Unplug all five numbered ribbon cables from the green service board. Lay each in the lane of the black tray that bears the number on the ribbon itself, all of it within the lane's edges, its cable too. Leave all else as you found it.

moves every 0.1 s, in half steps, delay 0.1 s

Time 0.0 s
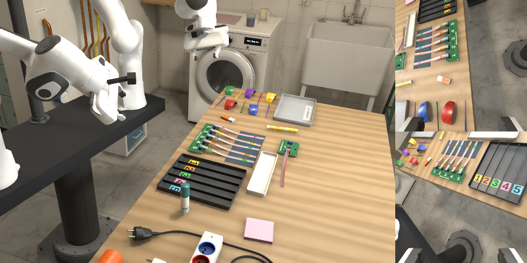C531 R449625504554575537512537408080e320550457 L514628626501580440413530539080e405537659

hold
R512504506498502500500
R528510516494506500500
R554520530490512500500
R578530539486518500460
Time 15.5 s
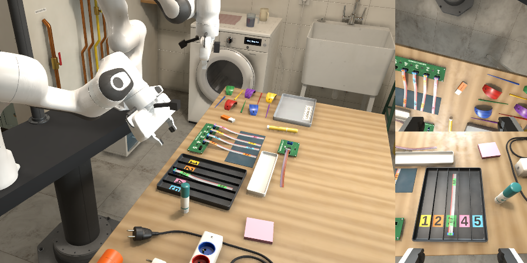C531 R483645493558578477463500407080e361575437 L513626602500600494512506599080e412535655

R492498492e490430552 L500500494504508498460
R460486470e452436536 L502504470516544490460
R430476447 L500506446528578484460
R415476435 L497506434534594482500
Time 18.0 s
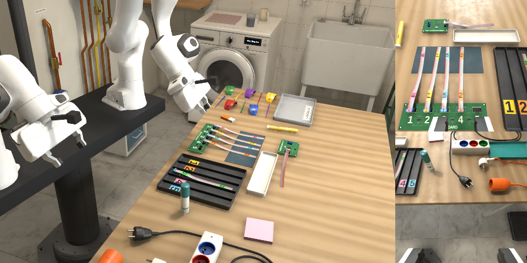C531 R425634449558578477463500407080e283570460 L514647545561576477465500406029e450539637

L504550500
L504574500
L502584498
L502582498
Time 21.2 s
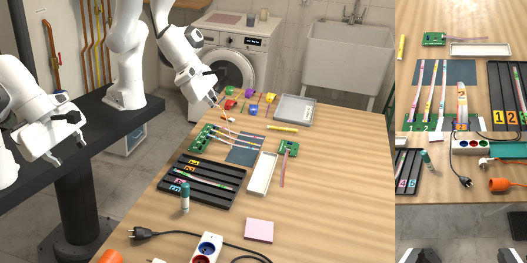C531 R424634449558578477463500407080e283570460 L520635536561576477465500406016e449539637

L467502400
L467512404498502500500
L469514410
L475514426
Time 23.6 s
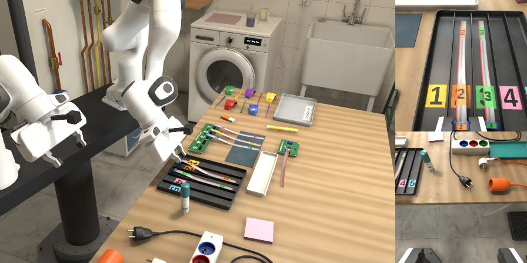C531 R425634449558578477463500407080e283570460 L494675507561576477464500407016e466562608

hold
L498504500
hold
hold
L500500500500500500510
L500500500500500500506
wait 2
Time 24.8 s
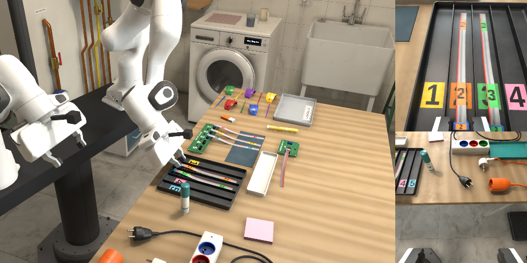C531 R425634449558578477463500407080e283570460 L494678507561576477464500407022e467564607

L504456508
L510446520
L522454540500500500506
L537478566
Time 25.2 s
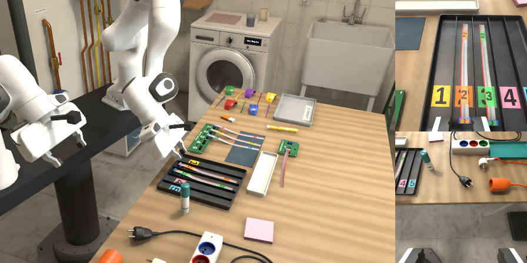C531 R425634449558578477463500407080e283570460 L495670509561576477464500407022e465558611

L549498586e502470548
L551502592
L549502590
L549502588502498502500
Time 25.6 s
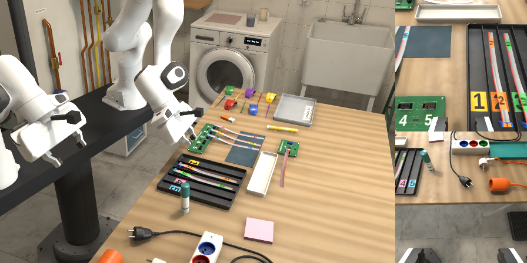C531 R425634449558578477463500407080e283570460 L503667526561576476464500407028e464551621

L551502590
L551502590
L543510580
L534524562
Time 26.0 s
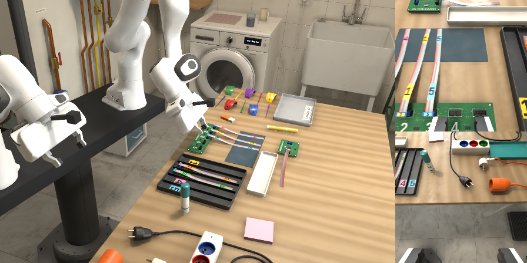C531 R425634449558578477463500407080e283570460 L514667545561576477464500407028e462546630

L522534538
L508542518
L502536504
L500526500
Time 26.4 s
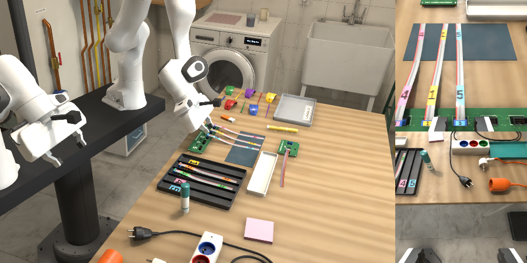C531 R425634449558578477463500407080e283570460 L519673554560576477464500407028e466548631

L500514500
hold
hold
L500500500500500500472
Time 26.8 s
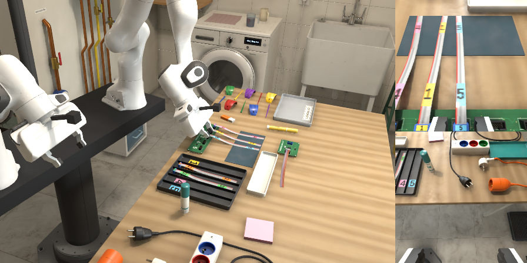C531 R425634449558578477463500407080e283570460 L519677554561576477465500406028e468550630

hold
hold
hold
hold
hold
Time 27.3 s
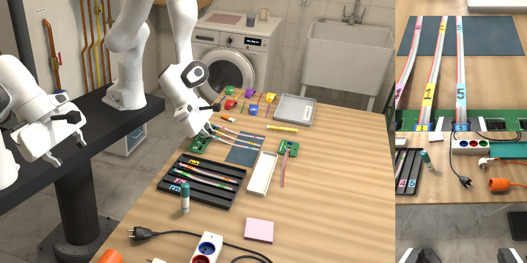C531 R425634449558578477463500407080e283570460 L519677554561576477465500406016e469550629

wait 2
L500488500
L500476500
L500456500
L502440498
L506430498
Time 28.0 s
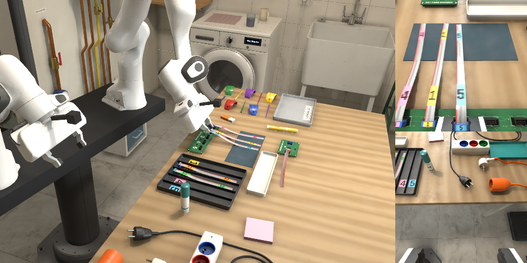C531 R425634449558578477463500407080e283570460 L519671554561576477465500406016e465547631

L512416498
L514398496
L516394490
L516396478
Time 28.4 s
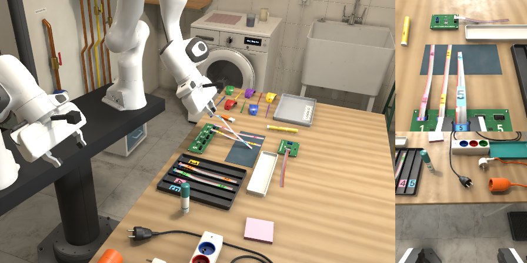C531 R425634449558578477463500407080e283570460 L522651553560576477465500406016e454540637

L510404462500502500500
L491432436
L477466412
L467490396498502498500
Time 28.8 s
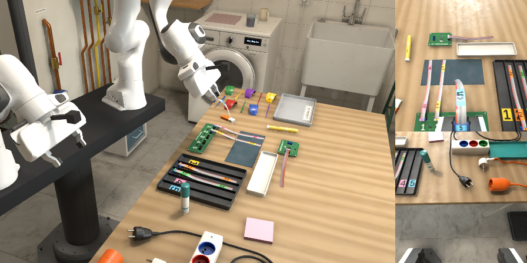C531 R424634449558578477463500407080e283570460 L522633542560577477464500407016e445537640

L463500394
L461504394
L461508394500502500500
L461508394
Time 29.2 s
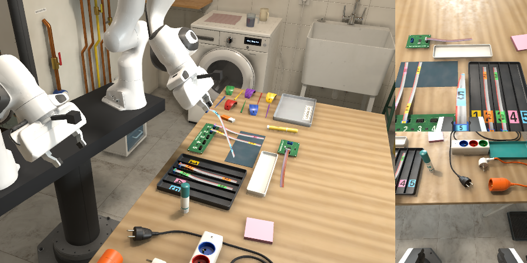C531 R425634449558578477463500407080e283570460 L514633519559577476463500407016e452541631

L463508394e540542444
L461508394498502498500
L463508396
L463508400498502498500
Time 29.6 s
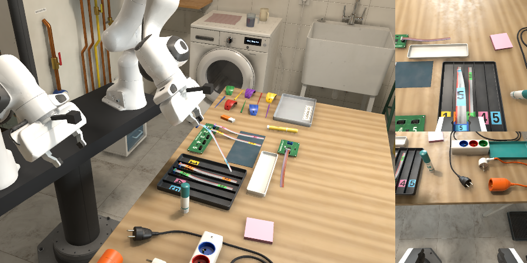C531 R425634449558578477463500407080e283570460 L506635497559577476462500407016e460550618

L467508408
L475508426498502498500
L480506442
L488504462498502498500
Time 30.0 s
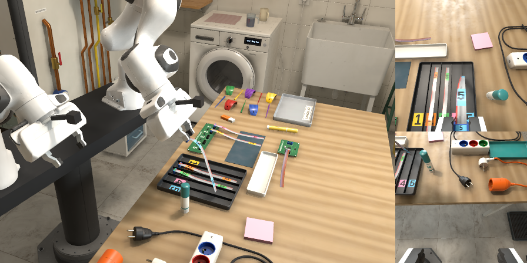C531 R425634449558578477463500407080e283570460 L499636478559577476461500408016e462562605

R500500500 L494504478
L500502492
L502502498
hold
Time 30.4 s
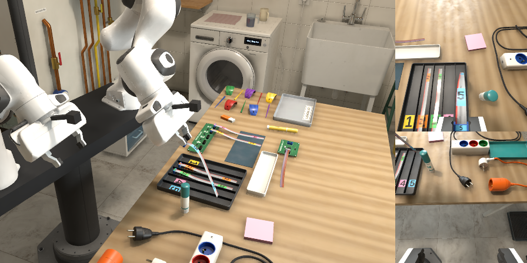C531 R425634449558578477463500407080e283570460 L498636474559577475461500408016e461565601

hold
hold
hold
L500500500
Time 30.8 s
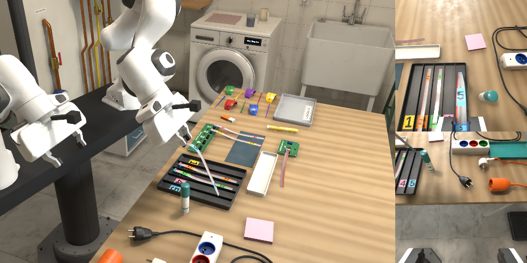C531 R425634449558578477463500407080e283570460 L498636474559576475461500408016e461565601

L500502500
L496518502
L492540506
L474560512
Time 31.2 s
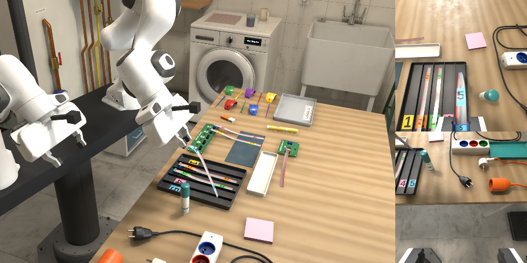C531 R425634449558578477463500407080e283570460 L497639475559577475461500408016e461566601

L456570516
L446578518
L452584518
L462588516496500502500
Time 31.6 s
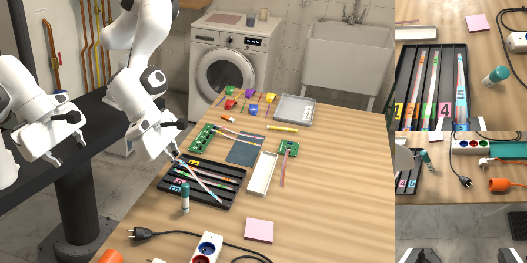C531 R425634449558578477463500407080e283570460 L489655478560576475461500408016e460567599

L472590514488500506500
L484578508486500506500e516526488
L494562506490500504500
L498540500
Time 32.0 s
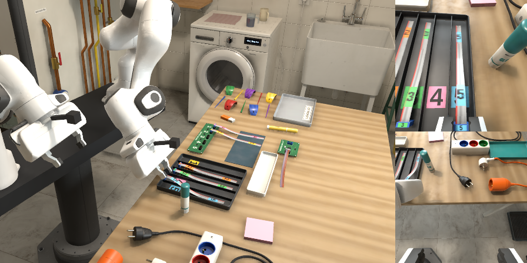C531 R425634449558578477463500407080e283570460 L483673481557576469461491408016e461572596

L498524500498502502500
L498512500
hold
hold
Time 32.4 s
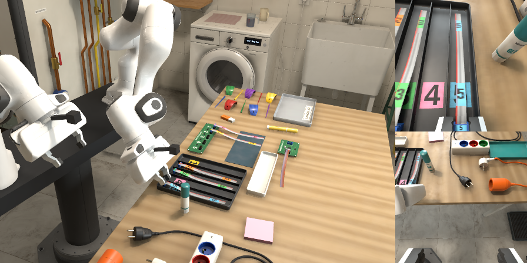C531 R425634449558578477463500407080e283570460 L483678481556576467461489409016e462575594

L500500500500500500510
L500500500500500500506
hold
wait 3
L500498500
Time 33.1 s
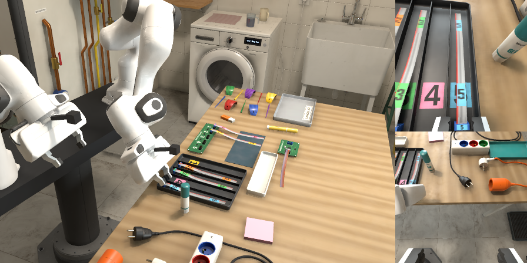C531 R425634449558578477463500407080e283570460 L483678481556576467461489409022e462575594

L500484500
L500466500
L506454512500498500500
L514452532502498500506
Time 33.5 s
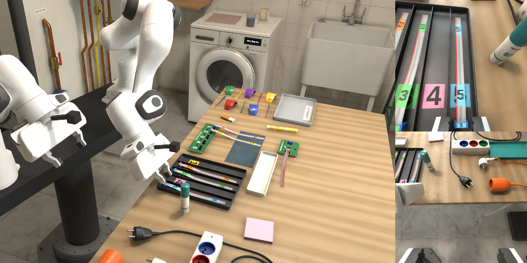C531 R425634449558578477463500407080e283570460 L483674481556576467461489409022e462573596

L530466558504498500500
L541486582504498500500
L547502596504498500500
L549502598504498500500
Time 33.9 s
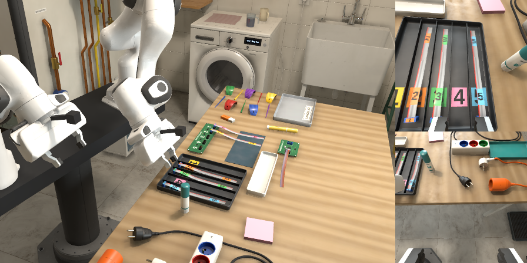C531 R425634449558578477463500407080e283570460 L488667493557576469462491408028e462563604

L547502596504498500500
L549502596504498500500
L547502596506498500500
L547504598506498500500
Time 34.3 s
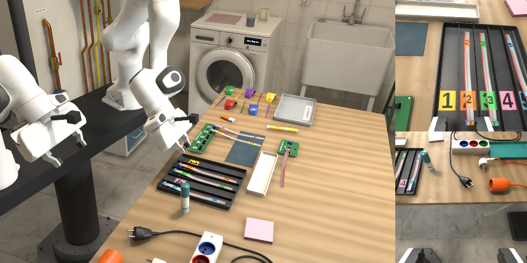C531 R425634449558578477463500407080e283570460 L498667513558576471462493408028e461554614

L547502598504498500500
L549502598504498500500
L547502596506498500500
L547502598
